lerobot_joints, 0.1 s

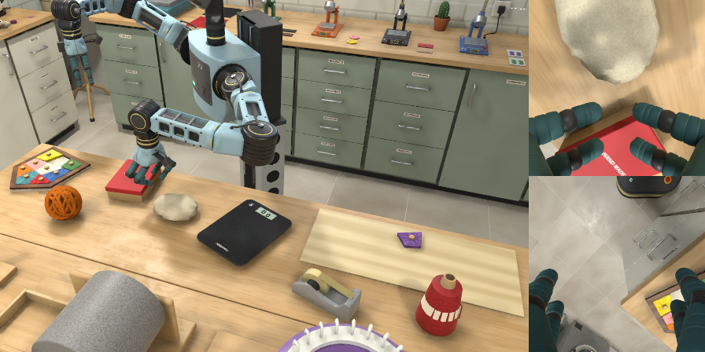R joints 129 46 -110 95 -63 97 135, 469 -219 217, 0 0 -100, 0 100 0, 112, tips 19 -66 131, 19 66 131, -19 66 131, -19 -66 131. L joints 68 80 -62 126 -88 94 66, 384 295 70, 4 -6 -100, 94 35 1, 24, tips 19 20 109, 19 -20 109, -19 -19 109, -19 20 109. Torso joints 635. Base. Camera 570 1389 851, -36 -73 -58, -89 45 0
{"right_j1.pos": 129.1, "right_j2.pos": 46.2, "right_j3.pos": -110.1, "right_j4.pos": 94.6, "right_j5.pos": -63.1, "right_j6.pos": 97.2, "right_j7.pos": 135.4, "right_grip.pos": 100, "right_thumb_x.pos": 18.6, "right_thumb_y.pos": -65.9, "right_thumb_z.pos": 131.2, "right_index_x.pos": 18.6, "right_index_y.pos": 65.7, "right_index_z.pos": 131.2, "right_middle_x.pos": -18.6, "right_middle_y.pos": 65.7, "right_middle_z.pos": 131.2, "right_ring_x.pos": -18.6, "right_ring_y.pos": -65.7, "right_ring_z.pos": 131.2, "left_j1.pos": 68.5, "left_j2.pos": 80.2, "left_j3.pos": -61.9, "left_j4.pos": 126.4, "left_j5.pos": -88.1, "left_j6.pos": 93.8, "left_j7.pos": 66.2, "left_grip.pos": 21, "left_thumb_x.pos": 18.8, "left_thumb_y.pos": 20.1, "left_thumb_z.pos": 108.8, "left_index_x.pos": 18.6, "left_index_y.pos": -19.8, "left_index_z.pos": 109.1, "left_middle_x.pos": -18.6, "left_middle_y.pos": -19.4, "left_middle_z.pos": 109.3, "left_ring_x.pos": -18.6, "left_ring_y.pos": 19.8, "left_ring_z.pos": 109.4, "t1.pos": 635.3, "forward.pos": 0.0, "left.pos": 0.0, "turn_left.pos": 0.0}

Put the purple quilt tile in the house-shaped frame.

{"right_j1.pos": 129.1, "right_j2.pos": 46.2, "right_j3.pos": -110.2, "right_j4.pos": 94.6, "right_j5.pos": -63.1, "right_j6.pos": 97.1, "right_j7.pos": 135.4, "right_grip.pos": 100, "right_thumb_x.pos": 18.6, "right_thumb_y.pos": -65.8, "right_thumb_z.pos": 131.2, "right_index_x.pos": 18.6, "right_index_y.pos": 65.7, "right_index_z.pos": 131.2, "right_middle_x.pos": -18.6, "right_middle_y.pos": 65.7, "right_middle_z.pos": 131.2, "right_ring_x.pos": -18.6, "right_ring_y.pos": -65.7, "right_ring_z.pos": 131.2, "left_j1.pos": 66.1, "left_j2.pos": 100.9, "left_j3.pos": -62.3, "left_j4.pos": 130.4, "left_j5.pos": -82.6, "left_j6.pos": 87.4, "left_j7.pos": 64.8, "left_grip.pos": 21, "left_thumb_x.pos": 18.8, "left_thumb_y.pos": 20.5, "left_thumb_z.pos": 108.8, "left_index_x.pos": 18.6, "left_index_y.pos": -20.7, "left_index_z.pos": 109.0, "left_middle_x.pos": -18.6, "left_middle_y.pos": -19.4, "left_middle_z.pos": 109.4, "left_ring_x.pos": -18.6, "left_ring_y.pos": 19.6, "left_ring_z.pos": 109.5, "t1.pos": 635.3, "forward.pos": -0.1, "left.pos": 0.1, "turn_left.pos": 0.0}
